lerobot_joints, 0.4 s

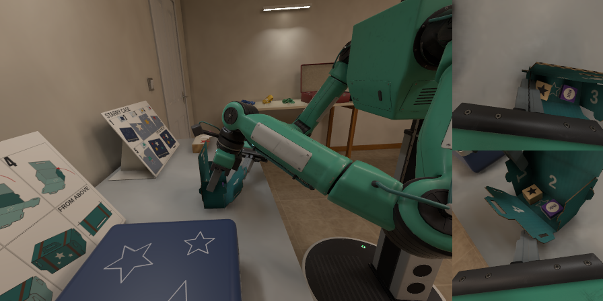R joints 29 10 -52 101 -148 59 -2, 557 127 44, 39 66 -64, 86 -51 0, 0. L joints 35 36 -37 105 -146 91 41, 641 255 75, 43 2 -90, 4 -100 0, 1. Torso joints 702. Base. Camera 531 742 357, 12 -93 -34, -99 -11 -6
{"right_j1.pos": 29.3, "right_j2.pos": 10.2, "right_j3.pos": -52.2, "right_j4.pos": 100.6, "right_j5.pos": -147.7, "right_j6.pos": 59.2, "right_j7.pos": -1.9, "right_grip.pos": 0, "left_j1.pos": 35.4, "left_j2.pos": 35.6, "left_j3.pos": -37.1, "left_j4.pos": 105.1, "left_j5.pos": -146.5, "left_j6.pos": 91.0, "left_j7.pos": 41.0, "left_grip.pos": 1, "t1.pos": 702.1, "forward.pos": 0.0, "left.pos": 0.0, "turn_left.pos": 0.0}

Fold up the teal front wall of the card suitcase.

{"right_j1.pos": 33.5, "right_j2.pos": 8.2, "right_j3.pos": -51.2, "right_j4.pos": 96.2, "right_j5.pos": -144.8, "right_j6.pos": 59.8, "right_j7.pos": -3.3, "right_grip.pos": 0, "left_j1.pos": 35.5, "left_j2.pos": 35.7, "left_j3.pos": -37.2, "left_j4.pos": 105.0, "left_j5.pos": -146.2, "left_j6.pos": 91.0, "left_j7.pos": 40.6, "left_grip.pos": 0, "t1.pos": 701.9, "forward.pos": 0.1, "left.pos": 0.0, "turn_left.pos": 0.0}
